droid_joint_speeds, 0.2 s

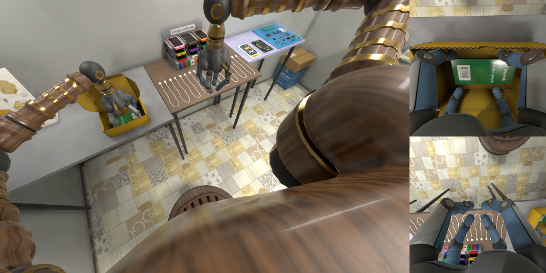R joints 67 108 -88 126 106 -81 13, 539 -290 1052, 0 0 -100, 71 71 0, 30, tips 0 -25 179, 25 0 179, 0 25 179, -25 0 179. L joints 36 77 -89 91 77 -91 12, 734 153 858, 0 0 -100, -74 67 0, 127, tips 0 73 179, 73 0 179, 0 -73 179, -73 0 179. Torso joints 270. Base. Head -26 61. Camera 96 -30 1496, 43 -22 -88, -44 -90 0

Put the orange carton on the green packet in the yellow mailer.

[0.00, 0.00, 0.00, 0.00, 0.00, 0.00, 0.00, 0.85, 0.000, 0.000, 0.000, 0.000, 0.000, 0.000, 0.000, 0.000, 0.000, 0.000, 0.000, 0.000, 0.00, 0.00, 0.00, 0.00, 0.00, -0.01, 0.00, 0.37, 0.000, -0.010, -0.001, -0.014, 0.001, 0.000, 0.003, 0.011, -0.001, 0.013, 0.000, 0.000, 0.000, 0.000, 0.000, 0.00, 0.00, 0.00]
